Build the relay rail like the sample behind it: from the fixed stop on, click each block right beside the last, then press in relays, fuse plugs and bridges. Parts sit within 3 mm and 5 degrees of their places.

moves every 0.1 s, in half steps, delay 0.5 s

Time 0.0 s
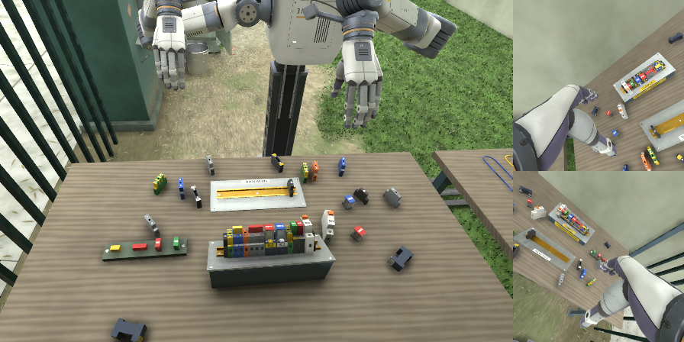C546 R451596429500600500511500401096t515488623i521606624m504606625r487607622l472604602e412599505 L551587384500600500489500599096t515512623i521394624m504394625r487393622l472396602e617568445

hold
R500506500 L500506500
R500520500e500520500 L500520500e500518500
R500536500e500536500 L500536500e500538500
R500548500e500548500 L500548500e500548500
R499552497e502550501 L498552499e500550500
R500550500e502550501 L500550500e500548500
R500538500e498538499 L500538500e500540500
R500522500e497522498 L500522500e497526501
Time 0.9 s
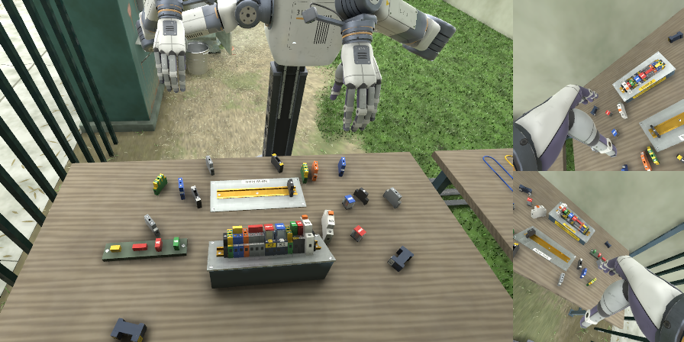C546 R452601429500600500511500401096t515488623i521606624m504606625r487607622l472604602e412604505 L551592384500600500489500599096t515512623i521394624m504394625r487393622l472396602e618572445

R500506500 L500506500
hold
hold
hold
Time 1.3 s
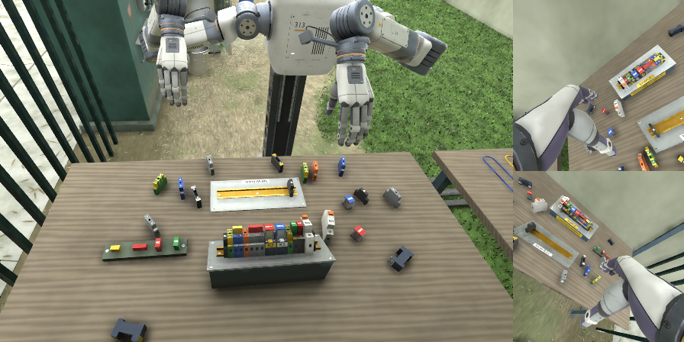C546 R451611429500600500511500401096t515488623i521606624m504606625r487607622l472604602e412614505 L551602384500600500489500599096t515512623i521394624m504394625r487393622l472396602e618582445

hold
B500498503
B500494510
B500487521
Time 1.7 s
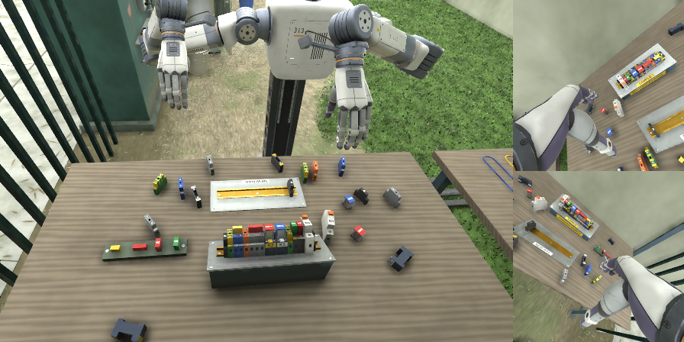C546 R451611429500600500511500401096t515488623i521606624m504606625r487607622l472604602e411614505 L551602384500600500489500599096t515512623i521394624m504394625r487393622l472396602e617583445

B500481532
B499474542
B498468551
B497462559
B494458566
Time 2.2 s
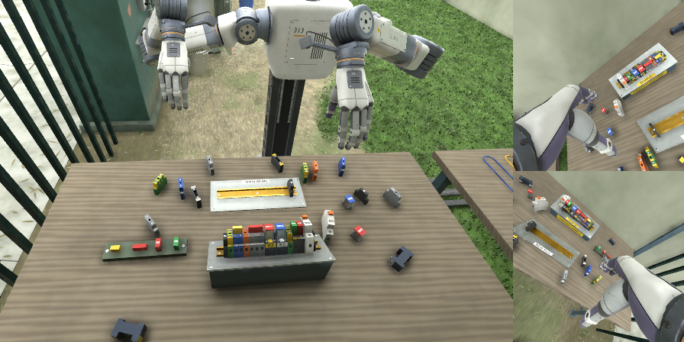C546 R452610427500600500513500401096t515488623i521606624m504606625r487607622l472604602e410614501 L553602384500600500487500599096t515512623i521394624m504394625r487393622l472396602e618583447

B491454572
B489451576
B486449580
B482449582
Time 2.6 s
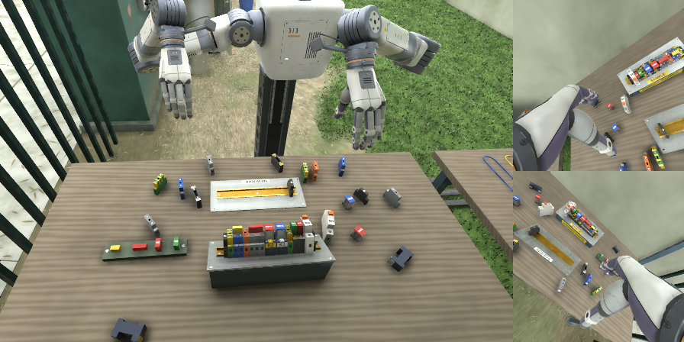C546 R456611414500600500526500403096t515488623i521606624m504606625r487607622l472604602e404614480 L561602385500600500474500597096t515512623i521394624m504394625r487393622l472396602e618583457

B479450582
B476452580
B474455578
B473459575
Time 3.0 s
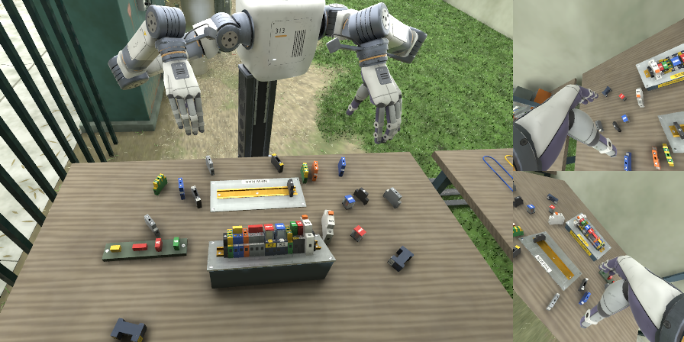C546 R466611396500600500549500413096t515488623i521606624m504606625r487607622l472604602e399614451 L575602393500600500451500587096t515512623i521394624m504394625r487393622l472396602e613583476

B474464569
B475469562
B476475555
B480480546
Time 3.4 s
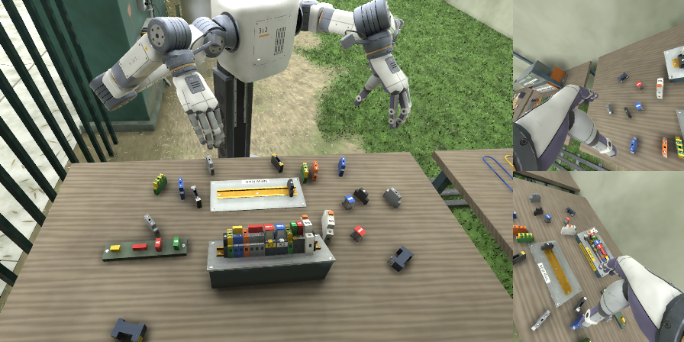C546 R476611388500600500566500425096t515488623i521606624m504606625r487607622l472604602e400614425 L583602408500600500434500575096t515512623i521394624m504394625r487393622l472396602e601583499

B484485537
B488490526
B493494515
hold
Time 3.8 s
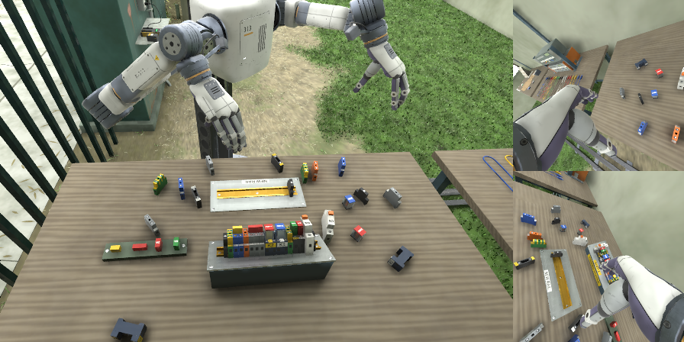C546 R486611385500600500579500439096t515488623i521606624m504606625r487607622l472604602e404614408 L588602426500600500421500561096t515512623i521394624m504394625r487393622l472396602e588583519

hold
B500500500
Rm500497500
Ri498500500m500480498r500487501l500497502
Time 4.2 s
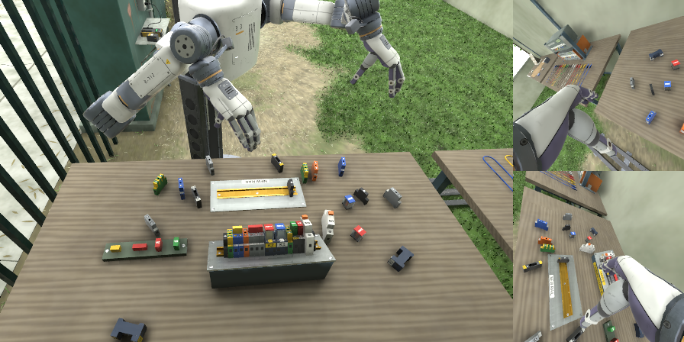C546 R492611387500600500585500448096t515488623i521606624m504606625r487607622l472604602e408614402 L589602438500600500415500552096t515512623i521394624m504394625r487393622l472396602e582583528

Ri496500500m501453483r500460494l502476507
Ri495500500m502444459r502439468l506444494
Rm502460454r503448451l507439465
Ri498500500m501484466r502475452l504461454
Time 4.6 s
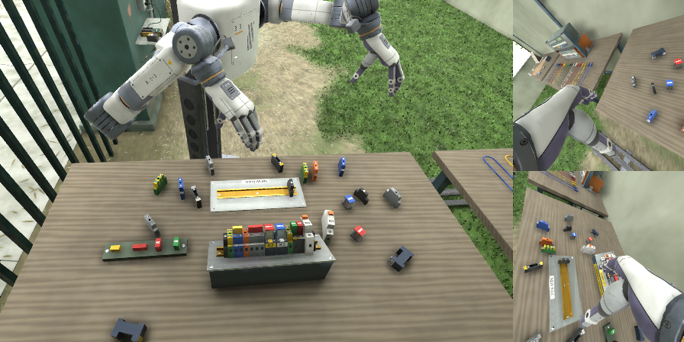C546 R493611387500600500585500448096t515488623i521606624m504606625r487607622l472604602e408614402 L589602438500600500415500552096t515512623i521394624m504394625r487393622l472396602e582583528

Rr501495473l502489464
Rl500500488
Rt500502501i499498501l501501494
R491508483496498502500t500511501i499489501r500500499
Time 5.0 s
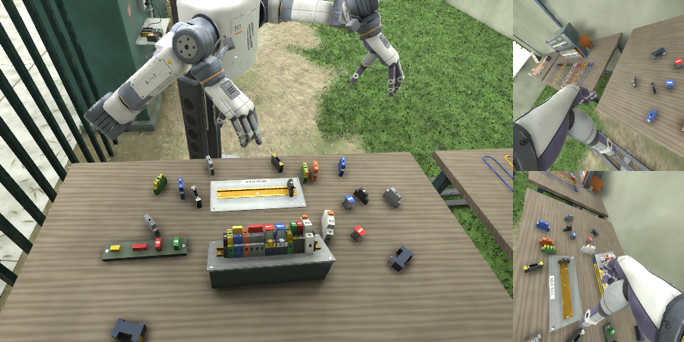C546 R493611387500600500585500448075t515488623i517605624m505551598r488553604l475562606e408614402 L589602438500600500415500552096t515512623i521394624m504394625r487393622l472396602e582583528

R479520457491496504500t500512501
R464534430488492505500t500512503i500490502m501499499r500500499
R454544408483490506500t500498500i500502500m501500500
R449550398480490507500t500498500i501500500
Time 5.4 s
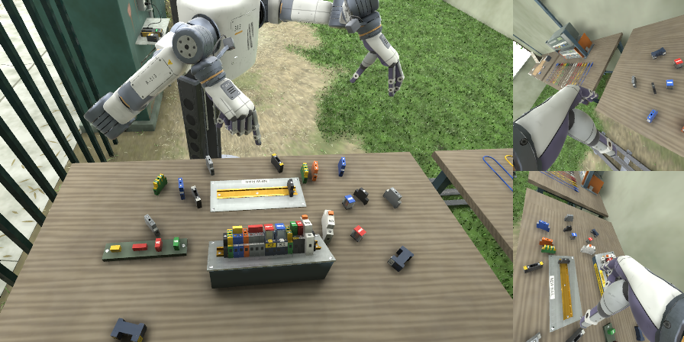C546 R493611387500600500585500448072t515488623i516605624m506544575r490540567l478538563e408614402 L589602438500600500415500552096t515512623i521394624m504394625r487393622l472396602e582583528

R446550394479490508500i500500499
R446550394478488510500t500501499e487528522
R446550394476488509500t500503500e489520519
R446550394477488507500t500523501i501476500m500500498r500500499l500500499e491516516
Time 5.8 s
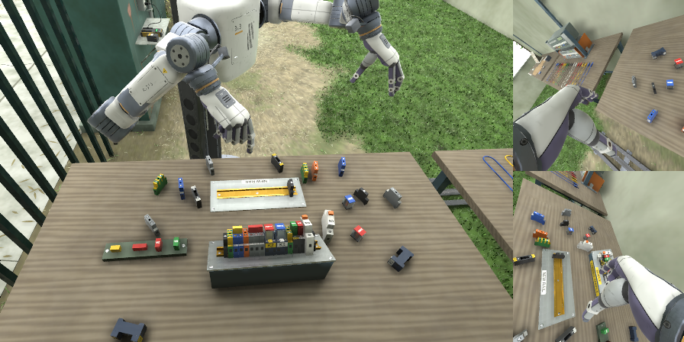C546 R487616376497600493587499451053t515500626i515594626m506544574r490540566l479539560e407623406 L589602438500600500415500552096t515512623i521394624m504394625r487393622l472396602e582583528

R444550393477490507500t499500500i501500500m499500500
R445552391477490507500t500497499i500505499r500500501l500500501
R446552394477488507500l500500501
R447550392477488507500r500500501
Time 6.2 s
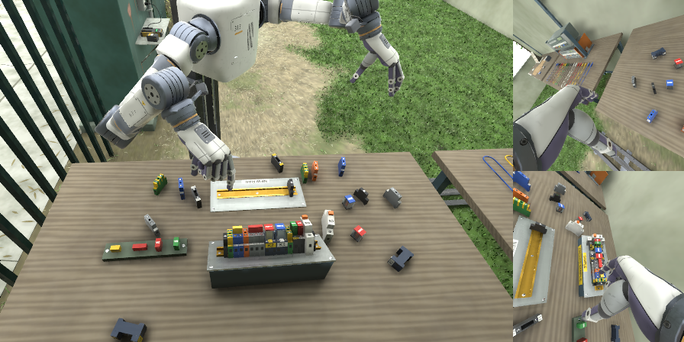C546 R475628351492597476592497460056t515498625i515594625m507544574r490540566l479539559e406630410 L589602438500600500415500552096t515512623i521394624m504394625r487393622l472396602e582583528

R447550392476488509500i500501500
R447548392476488509500
R447550392477490507500
R451548395478490506500
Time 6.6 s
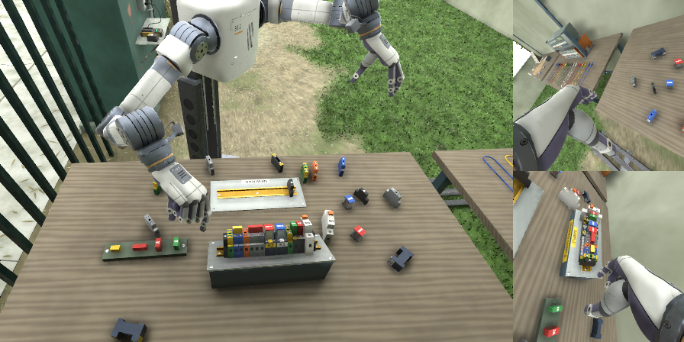C546 R464637330490592463594497467051t515502625i515591625m506544574r490540565l479539559e405632411 L589602438500600500415500552096t515512623i521394624m504394625r487393622l472396602e582583528

R450546399478490506500
R459534420483492506500
R471522443487494506500
R484510468
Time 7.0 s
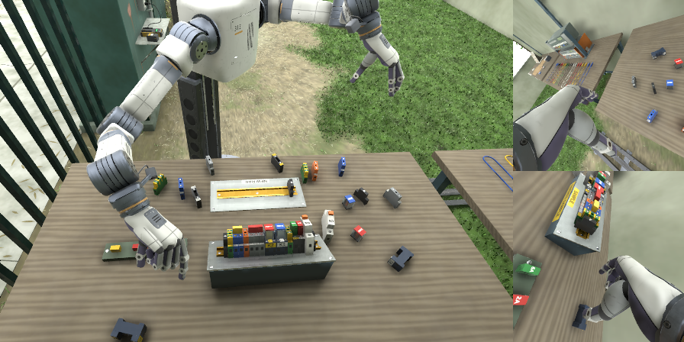C546 R452649305489584447597498477054t515500624i515594625m506544574r490540566l478539560e409629407 L589602438500600500415500552096t515512623i521394624m504394625r487393622l472396602e582583528

R495502488496500500500
R499498497
hold
hold
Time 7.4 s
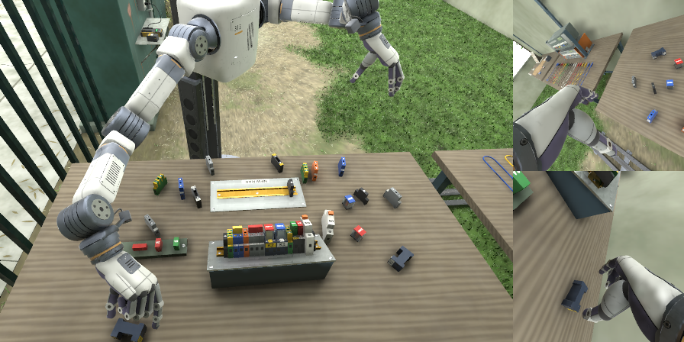C546 R443656289489577438598500483054t515500624i515594625m506544574r490540566l478539560e418623400 L589602438500600500415500552096t515512623i521394624m504394625r487393622l472396602e582583528

hold
R495520501t500506500i500494500
R489538503
R490548501i500494500
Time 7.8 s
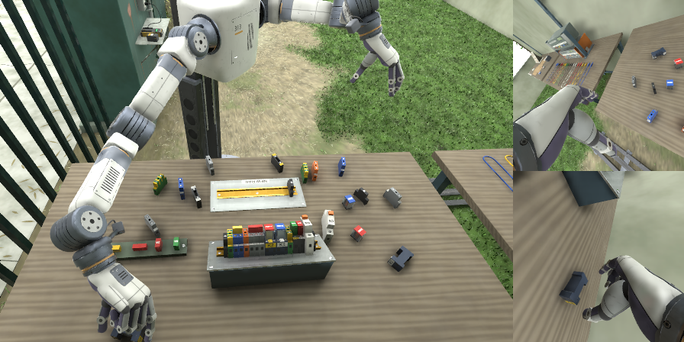C546 R442657286489576435599500483054t515500624i515594625m506544574r490540566l478539560e420622399 L589602438500600500415500552096t515512623i521394624m504394625r487393622l472396602e582583528

R496542500499500502500t500505500i500494500
R500532500t500505500i500494500
R499522502t500505500i500494500
R500508500t500504500i500495500
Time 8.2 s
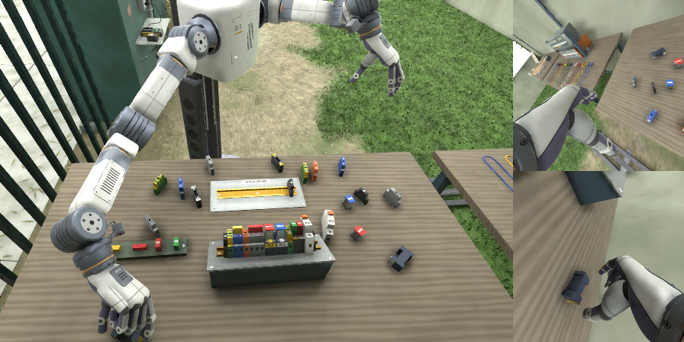C546 R441661286489576435599500483048t515504624i515589625m506544574r490540566l478539560e420624399 L589602438500600500415500552096t515512623i521394624m504394625r487393622l472396602e582583528

Rt500504500i500495500
Rt500501500i500499500
Rm501500499r500500499l501500499
hold
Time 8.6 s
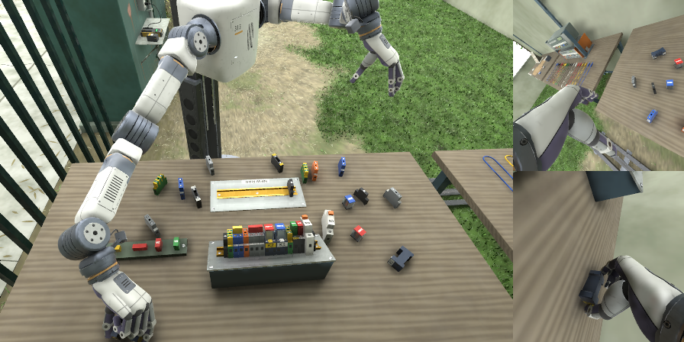C546 R440668286489575435599500483038t515509624i515582625m506544574r490540566l478539560e422626400 L589602438500600500415500552096t515512623i521394624m504394625r487393622l472396602e582583528

Rm500500498
Ri500498500r500500499l500500499
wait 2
R500490500t500502500
R500482500
R500476500
R500478500
R500484500
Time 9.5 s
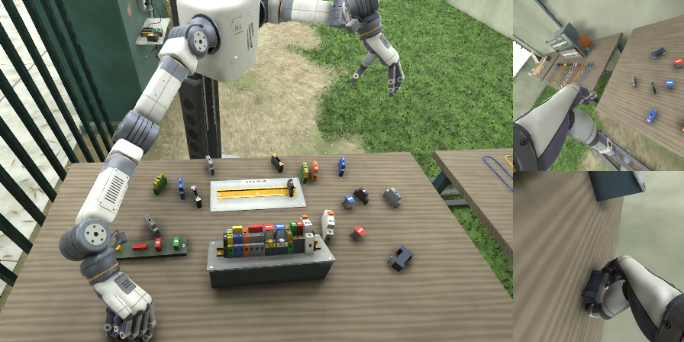C546 R441668286489575435599500483038t515510624i515581625m506544572r490540565l479539558e422626400 L589602438500600500415500552096t515512623i521394624m504394625r487393622l472396602e582583528

R501490503
R503498511
R502506520
R504508525
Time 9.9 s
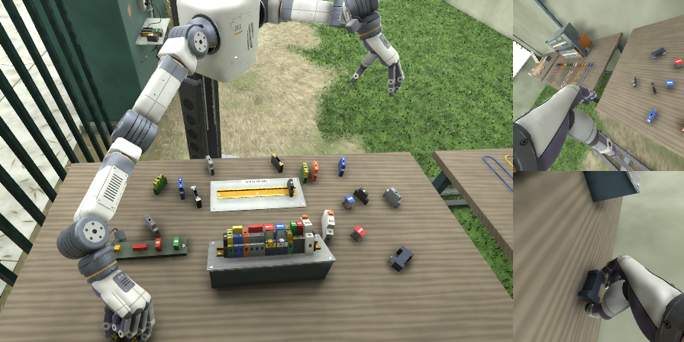C546 R441664286489575435599500483037t515510624i515581625m506544572r490540564l479539558e421625400 L589602438500600500415500552096t515512623i521394624m504394625r487393622l472396602e582583528

R504508525e469516521
R503506515
R500504507
R501502503
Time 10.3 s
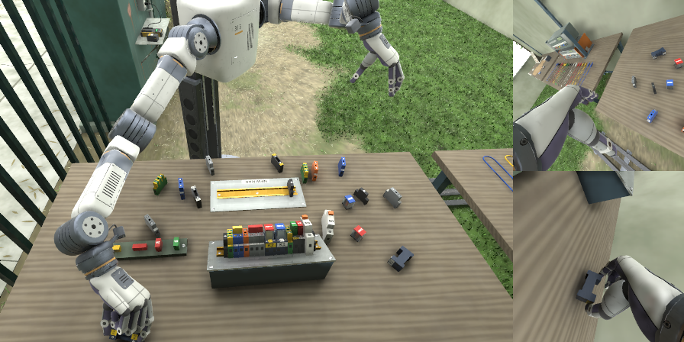C546 R441663288488575435599500483037t515510624i515581625m506544572r490540564l479539558e418626402 L589602438500600500415500552096t515512623i521394624m504394625r487393622l472396602e582583528

hold
hold
hold
Rt501506500i501494500
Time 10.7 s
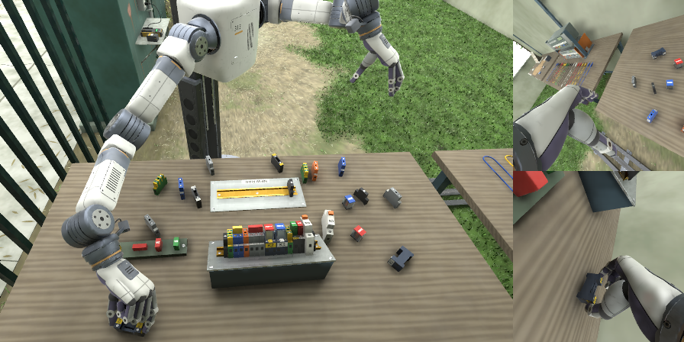C546 R441664292488575435599500483037t515510624i515581625m506544572r490540564l479539558e414629405 L589602438500600500415500552096t515512623i521394624m504394625r487393622l472396602e582583528

R502498504500502500500t501513499i501487499m500500498r500501498l500501498
R511486520500508500500t502521498i502480497m500500497r500500497l501500497
R521474543500516500500i502480497r500500497l501501497
R535468571500524500500t502522497i502479496m500500497r500500497l501501498
R544466591500530500500m501500497r500500497l500501498
R551466602500536500500l500500498e472542551
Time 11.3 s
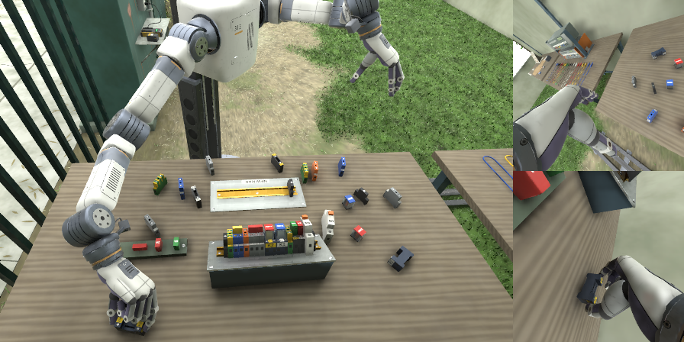C546 R442664292488575435598501483036t515511624i515580625m506544572r490540564l479539558e413629405 L589602438500600500415500552096t515512623i521394624m504394625r487393622l472396602e582583528

R555464604501538498500t501522497m500500497r500501497l500500498
R557464605501540498500
R557464608500538500500m500500497l500501498
R557464608500538500500
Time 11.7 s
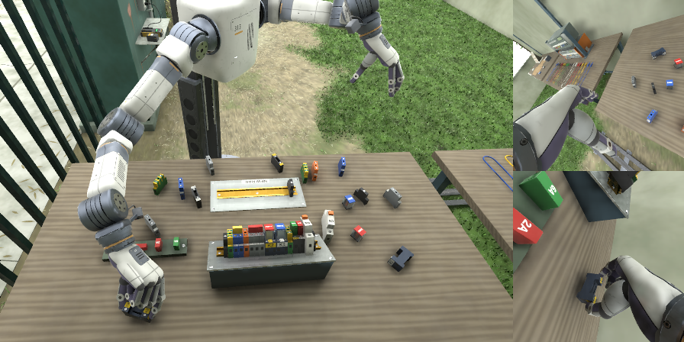C546 R446659303480575437595501470035t515512624i515579625m506544569r490540561l479540555e403634415 L589602438500600500415500552096t515512623i521394624m504394625r487393622l472396602e582583528

R556466610500540500500m500501498r499501499
R555480604502538501500
R552500598502536501500
R538536573502528501500r500501499l500501499
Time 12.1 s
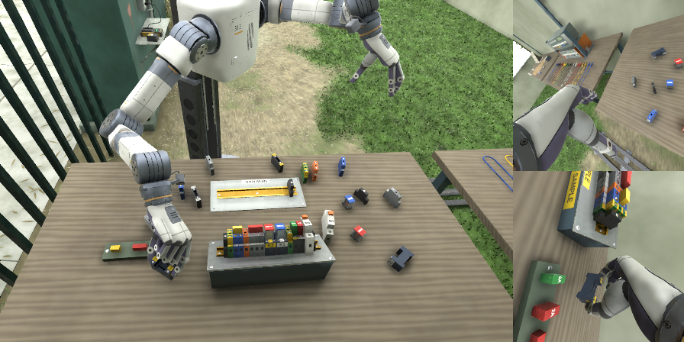C546 R457652325464575445584501446035t516512625i515579625m506544565r490541558l479540553e403642421 L589602438500600500415500552096t515512623i521394624m504394625r487393622l472396602e582583528

R525570545502516501500
R513578521503508499500
R505562507
R502534501
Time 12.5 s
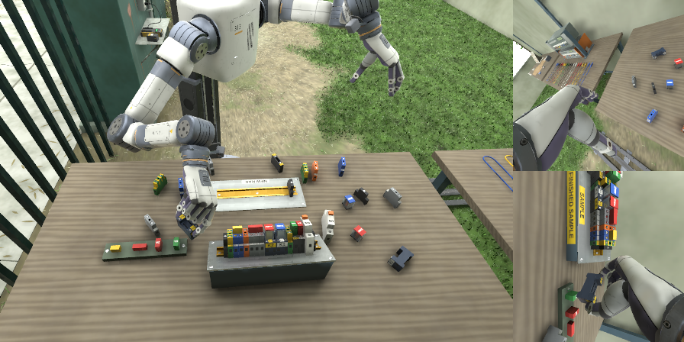C546 R467647348450575456566500425035t516512625i515579625m506545563r490542557l478541551e409644418 L589602438500600500415500552096t515512623i521394624m504394625r487393622l472396602e581583528

R500512500
hold
hold
hold
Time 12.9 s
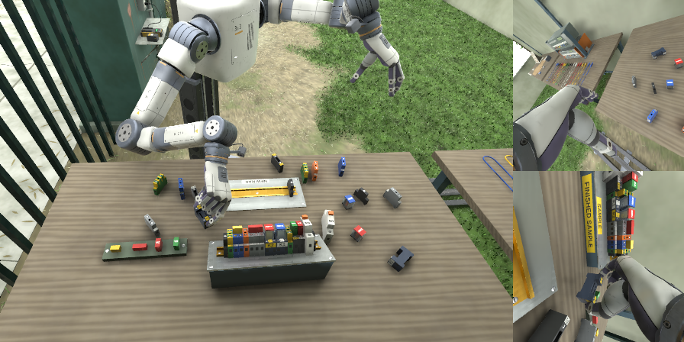C546 R472659357446575462557500418035t516512625i515579625m506545563r490543556l478542551e411650422 L589602438500600500415500552096t515512623i521394624m504394625r487393622l472396602e581583528

R498504499502498501500
R498508499503496502500
R498510499
R500510500
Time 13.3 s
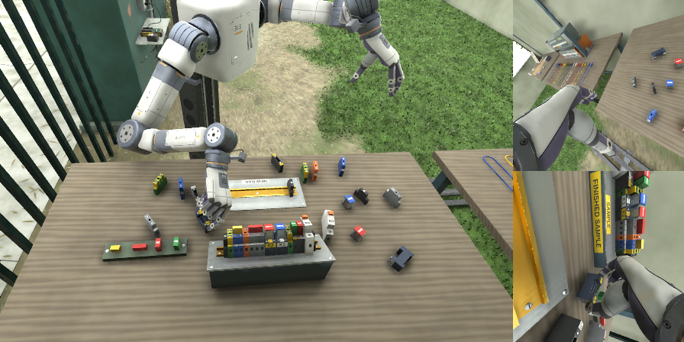C546 R472662357446575462557500418035t516512625i515579625m506545563r490543556l478542551e411650423 L589602438500600500415500552096t515512623i521394624m504394625r487393622l472396602e582583528

hold
hold
hold
Rt500516498i502484498
Rt500506500i501495500
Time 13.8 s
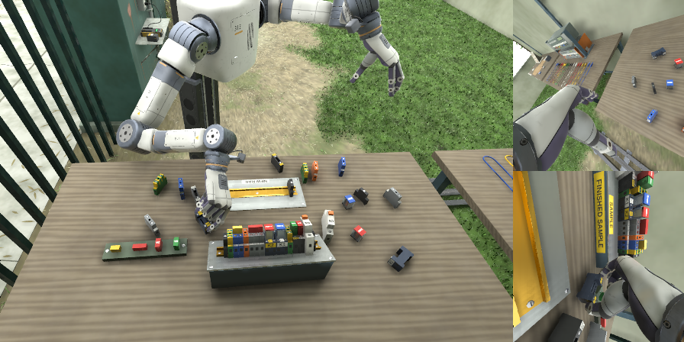C546 R471664357446575462559502419035t516512625i515579625m506545563r490543556l478542551e410650424 L589602438500600500415500552096t515512623i521394624m504394625r487393622l472396602e582583528

Rt500499500i500501500
Rt500497500i500503500
Rt500495500i500505500
Rt501487500i501515500m500499505r500500503l500498503
Rt500490500i500513500m500500506r500499504l500499503
Rt500494500i500508500m500500506r500498507l501498506
Ri500501500m500500506r500499504l501499503
R501498498m500499505r500501504l501498504
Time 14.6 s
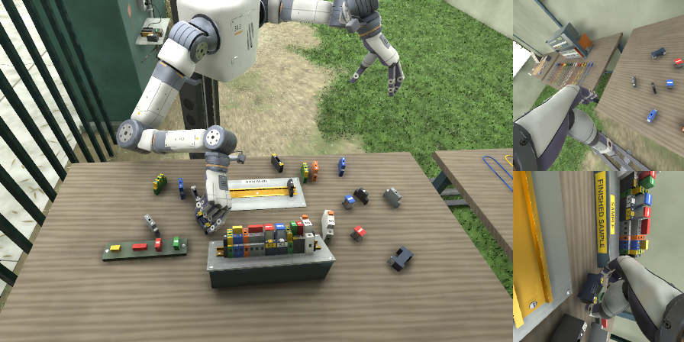C546 R472664357446575462559502419040t515509625i514582625m506545563r490543556l478542551e410650424 L589602438500600500415500552096t515512623i521394624m504394625r487393622l472396602e582583528

R501492498m500499504r500500502l501499503
R500468500502500497500r500500502
R498442499507496492500l500500502
R498430499518490481500r500499501
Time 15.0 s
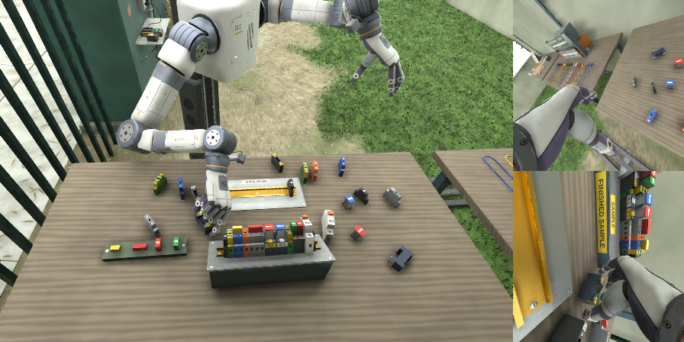C546 R472664357446575462559502419055t515499625i515595626m506545570r490541562l478540556e410650424 L589602438500600500415500552096t515512623i521394624m504394625r487393622l472396602e582583528

R496430500530486469500r500499501
R496432500534484462500
R496436500535482460500r500500501
R497440498537480461500
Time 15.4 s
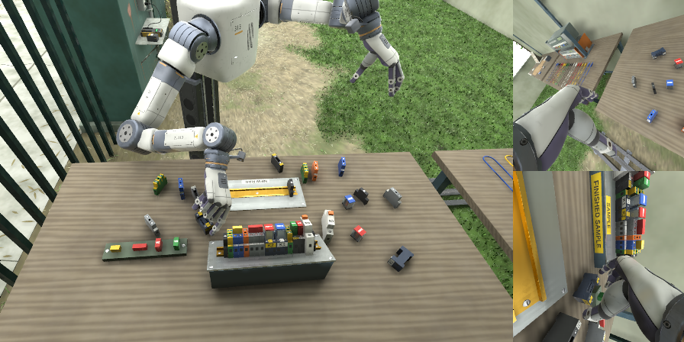C546 R472658357448577463560502420055t515499625i515594626m506544574r490541565l479539559e411649422 L589602438500600500415500552096t515512623i521394624m504394625r487393622l472396602e582583528

R497442498537480461500e512478472
R498450499531484467500e492468474
R497462501521490475500e482468483
R497480501513494486500e488482493
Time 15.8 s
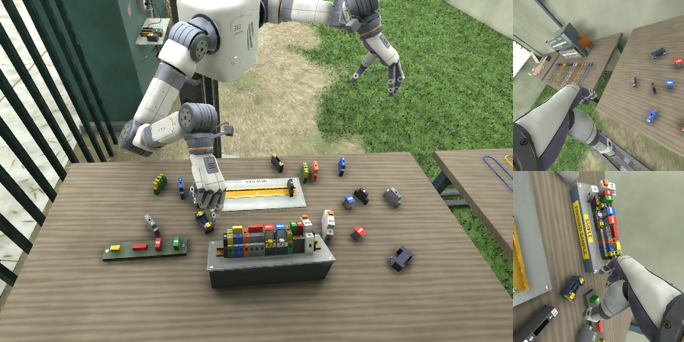C546 R472643357477596481571503429055t515499625i515594626m506544574r490540566l479539560e414649419 L589602438500600500415500552096t515512623i521394624m504394625r487393622l472396602e582583528

R500494500
hold
hold
hold
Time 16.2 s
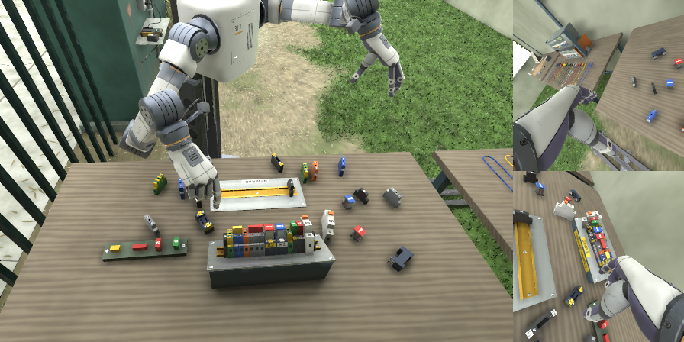C546 R472634358498600498578501437055t515499625i515594626m506544574r490541566l479539560e414643414 L589602438500600500415500552096t515512623i521394624m504394625r487393622l472396602e582583528

hold
B501500498
B502502491
B504504480
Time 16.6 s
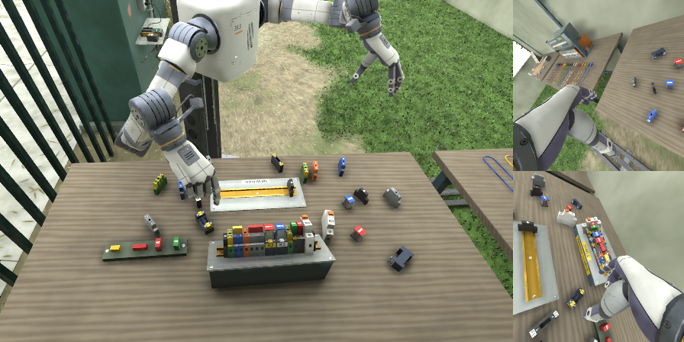C546 R472634358500600500579500438055t515499625i515594626m506544574r490541566l479539560e414642414 L589602438500600500415500552096t515512623i521394624m504394625r487393622l472396602e582583528

B508506469
B510508459
B512511450
B514513442
B516515435
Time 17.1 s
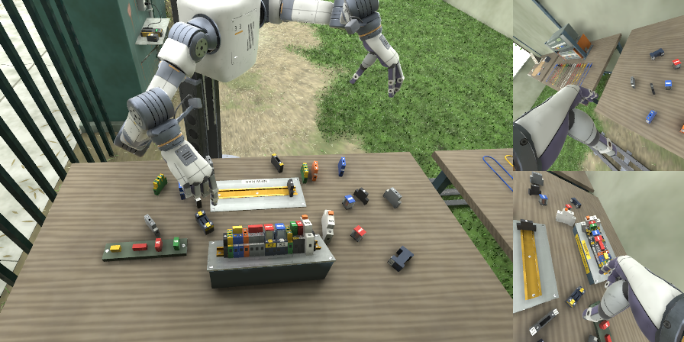C546 R469634358500600500577500436055t515499625i515594626m506544574r490541566l479539560e411642416 L588602435500600500416500554096t515512623i521394624m504394625r487393622l472396602e583583525

B516518428
B516520423
B517521420
B516523418
